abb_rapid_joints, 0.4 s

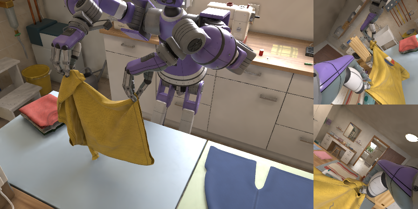R joints 149 31 -114 91 -112 53 -112, 644 -94 427, 41 2 -91, 91 6 41, 0, tips 19 38 125, 22 52 126, 2 47 124, -12 47 122. L joints 115 36 -61 67 99 -73 -31, 627 139 407, 24 -12 -96, -48 85 -23, 0, tips 14 -40 124, 22 -51 126, 2 -48 125, -12 -47 122. Torso joints 480. Base. Camera 1155 479 850, -71 -36 -61, -45 89 0
T_ROB_R: MoveAbsJ [148.5,31.2,-114.5,90.6,-111.9,53.0,-112.1], vmax, fine, tool0;
T_ROB_R: g_MoveTo 0.0;
T_ROB_R: Set_thumb [18.6,37.7,125.2];
T_ROB_R: Set_index [22.1,52.4,126.3];
T_ROB_R: Set_middle [2.5,46.8,124.0];
T_ROB_R: Set_ring [-12.4,46.7,121.6];
T_ROB_L: MoveAbsJ [115.1,36.1,-61.3,66.8,98.8,-73.3,-30.9], vmax, fine, tool0;
T_ROB_L: g_MoveTo 0.0;
T_ROB_L: Set_thumb [14.0,-39.6,124.1];
T_ROB_L: Set_index [21.8,-50.6,125.8];
T_ROB_L: Set_middle [2.0,-48.4,124.7];
T_ROB_L: Set_ring [-12.3,-46.8,121.8];
Set_torso [480.3];
Set_base [0.0,0.0,0.0];

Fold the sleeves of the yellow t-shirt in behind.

T_ROB_R: MoveAbsJ [146.4,26.5,-112.5,77.8,-111.5,48.3,-118.1], vmax, fine, tool0;
T_ROB_R: Set_thumb [20.2,78.3,102.9];
T_ROB_R: Set_index [17.9,26.5,113.0];
T_ROB_R: Set_middle [5.2,38.2,119.0];
T_ROB_R: Set_ring [-12.4,47.5,121.6];
T_ROB_L: MoveAbsJ [119.4,29.0,-60.1,51.2,97.3,-73.7,-40.8], vmax, fine, tool0;
T_ROB_L: Set_thumb [20.1,-76.0,104.4];
T_ROB_L: Set_index [18.5,-25.7,112.6];
T_ROB_L: Set_middle [5.2,-37.9,118.6];
T_ROB_L: Set_ring [-12.3,-46.9,121.9];
